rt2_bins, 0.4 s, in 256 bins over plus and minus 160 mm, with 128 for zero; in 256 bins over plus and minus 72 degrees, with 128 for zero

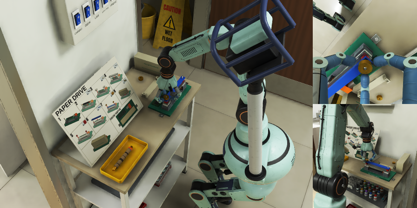R 356 4 82, 1 0 -100, 100 9 1, 37, tips 0 -27 133, 23 13 132, -23 13 133. Base. Camera -7 1120 1272, 24 -65 -72, -94 -34 0

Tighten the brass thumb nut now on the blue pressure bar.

0 128 128 128 128 129 210 188 128 128 128 128 128 128 128 128 128 128 128 128
